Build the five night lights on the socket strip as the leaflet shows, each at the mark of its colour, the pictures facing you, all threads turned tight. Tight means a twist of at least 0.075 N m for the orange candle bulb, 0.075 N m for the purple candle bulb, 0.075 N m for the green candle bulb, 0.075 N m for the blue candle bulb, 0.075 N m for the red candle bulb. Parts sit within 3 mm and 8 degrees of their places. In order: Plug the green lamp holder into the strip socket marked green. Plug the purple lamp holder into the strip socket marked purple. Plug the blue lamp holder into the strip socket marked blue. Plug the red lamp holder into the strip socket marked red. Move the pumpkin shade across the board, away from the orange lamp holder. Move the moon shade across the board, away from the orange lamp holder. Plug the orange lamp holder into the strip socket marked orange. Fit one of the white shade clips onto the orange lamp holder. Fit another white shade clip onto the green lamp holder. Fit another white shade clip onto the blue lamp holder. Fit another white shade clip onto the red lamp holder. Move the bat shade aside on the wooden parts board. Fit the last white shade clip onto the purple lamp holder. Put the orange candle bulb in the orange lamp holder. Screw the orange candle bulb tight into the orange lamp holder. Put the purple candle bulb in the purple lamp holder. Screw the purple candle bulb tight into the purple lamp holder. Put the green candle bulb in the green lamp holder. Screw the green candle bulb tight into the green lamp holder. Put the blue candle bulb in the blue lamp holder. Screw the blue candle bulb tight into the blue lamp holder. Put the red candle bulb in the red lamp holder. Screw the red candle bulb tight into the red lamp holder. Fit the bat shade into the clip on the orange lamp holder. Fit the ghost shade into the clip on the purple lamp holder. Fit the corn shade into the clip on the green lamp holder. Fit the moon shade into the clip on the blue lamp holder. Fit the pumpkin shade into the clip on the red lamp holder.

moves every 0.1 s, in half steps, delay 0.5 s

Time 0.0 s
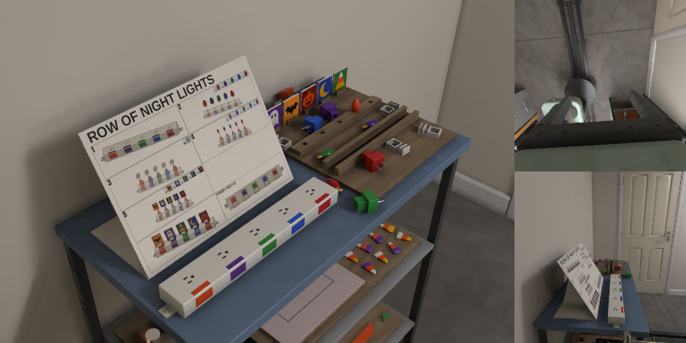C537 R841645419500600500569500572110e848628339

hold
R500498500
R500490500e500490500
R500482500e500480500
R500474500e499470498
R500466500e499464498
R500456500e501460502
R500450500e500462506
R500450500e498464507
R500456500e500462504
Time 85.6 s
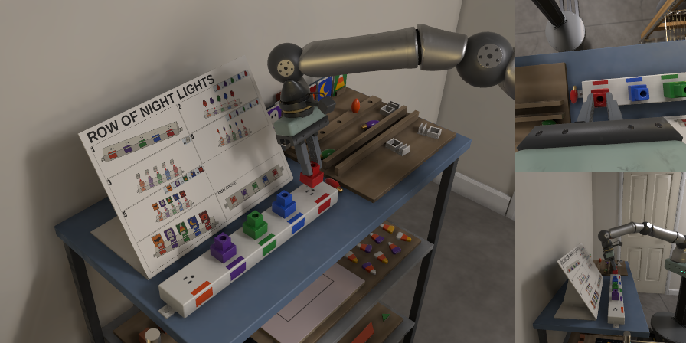C537 R529686497524594477431501428021e603623496

R500516500
R499520498
R500516500
R498512501
R498510501
hold
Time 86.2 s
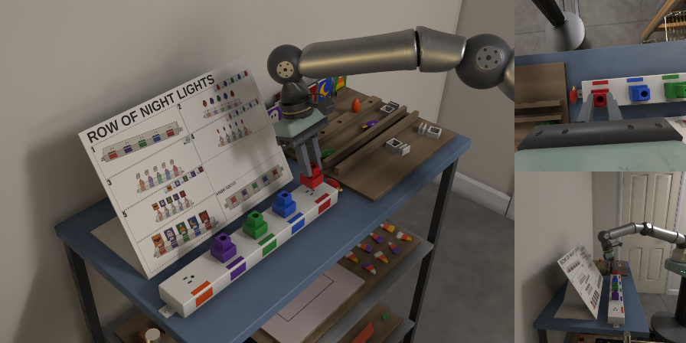C537 R529688497525594477431500427021e603624497

hold
R498508501
R498510501
R498516501
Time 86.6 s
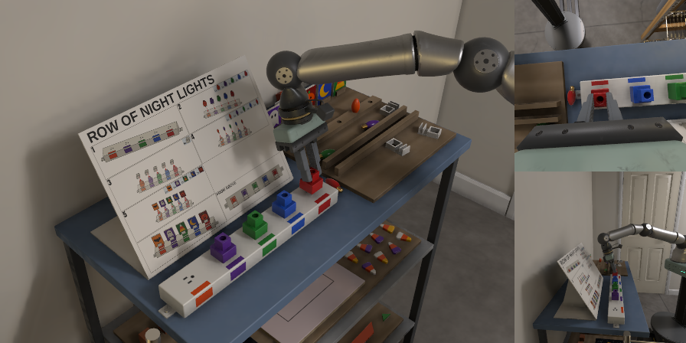C537 R529690497525594476431500427021e603625497

R498522501
R498524501
R498528501
R498528501
R498526501
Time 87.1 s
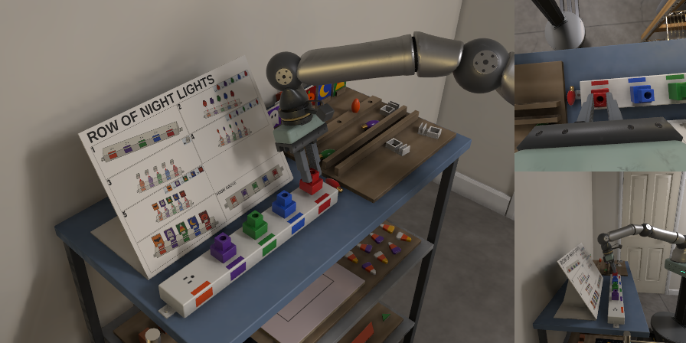C537 R529691497525594476431500427021e602626497

hold
hold
hold
R498502501500500500500
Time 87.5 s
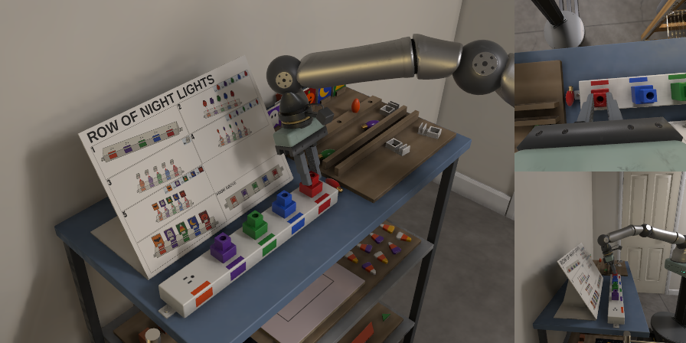C537 R529693497525594476431500427021e602627497

hold
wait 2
R500500500
hold
hold
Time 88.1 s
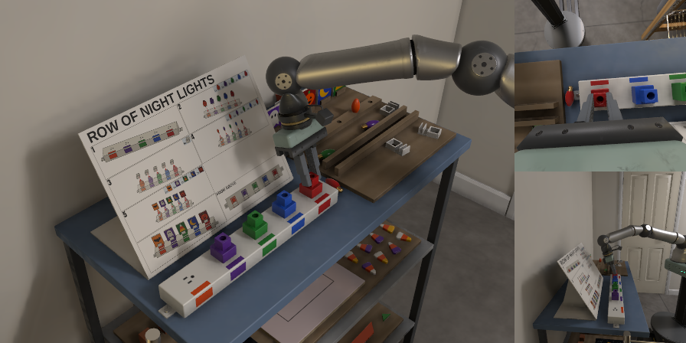C537 R529693497526594476431500427021e602627497

hold
R500500500500500500517
hold
hold
hold
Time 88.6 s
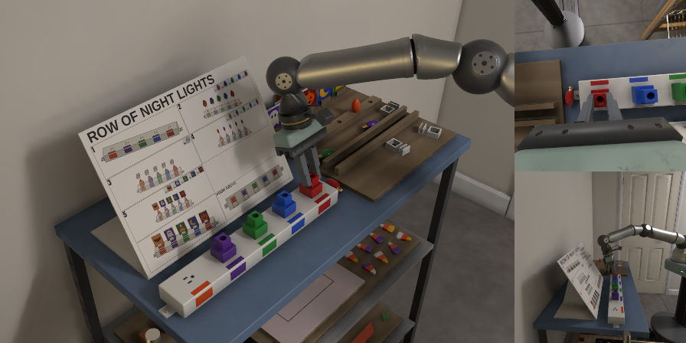C537 R529693497525594476431500427021e602627497

hold
R498504501
R499502503
R498484505503500501500
R497462510504504500500
R497452520507512502500
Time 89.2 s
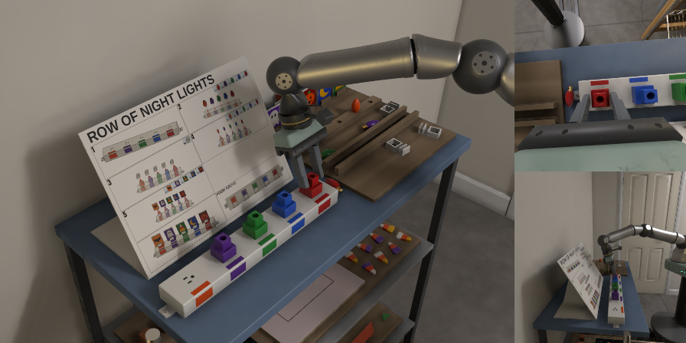C537 R529693497525594476431500427038e602626497

R497452537513520501497
R500456562521532505500
R503468580528544506500
R509478600531550507500
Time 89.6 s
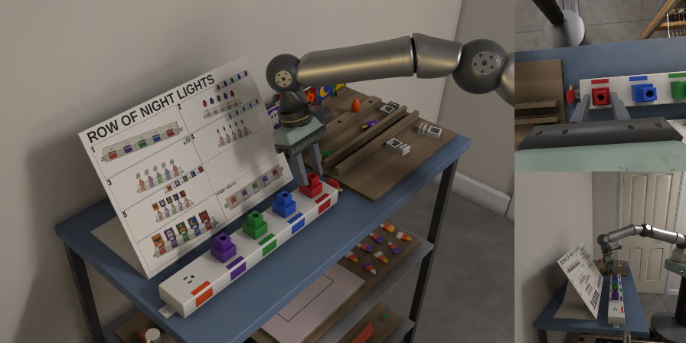C537 R528691498525594477431501428038e602626497

R510486610530552512497
R511492616529552514500
R514494619527552515500
R511496618526552518500
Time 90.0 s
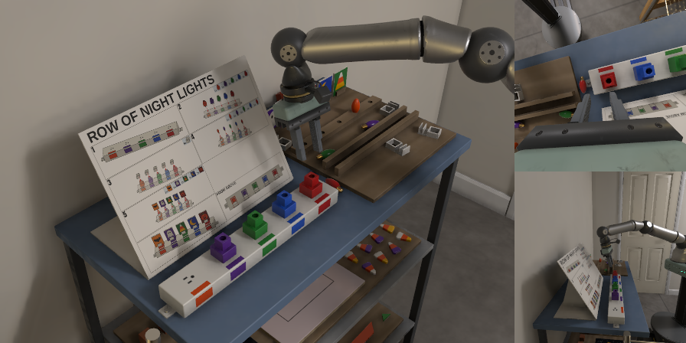C537 R528681508519597485418507443035e605621497

R514496619525552520496
R513498617522550524500
R511502618521550526500
R508506615520552529500
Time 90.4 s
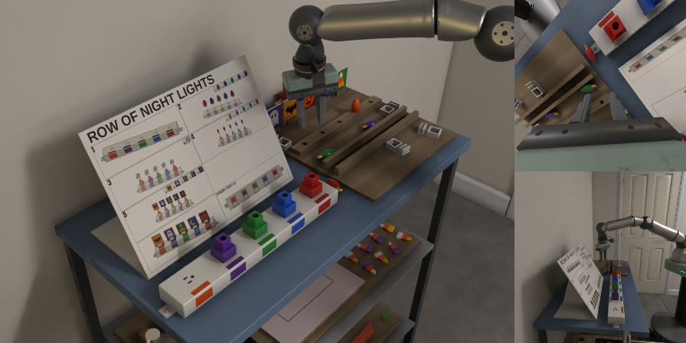C537 R530678533507600502402507482032e611613503

R506510605518550530497
R502516589515544528500
R502518570511536524500
R498518546507524517500
